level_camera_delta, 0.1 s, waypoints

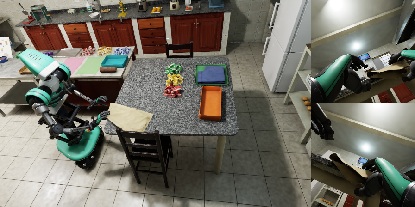R -628 1348 1355, 96 14 25, 15 -99 -3, 67, tips 15 6 125, 21 88 125, 4 88 125, -13 87 122, -28 86 110. L -688 1327 1509, 85 16 -50, -17 99 3, 56, tips 15 -11 124, 21 -82 126, 4 -82 125, -13 -82 122, -27 -85 109. Base. Camera 2109, -9 68 73, 99 13 0

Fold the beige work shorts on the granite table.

R500499500499500500493t500504500i500496500m500496500r500497500l500499500 L500500500500500500499t500500500i500501499m500500500r500500500l500501500 B500500500
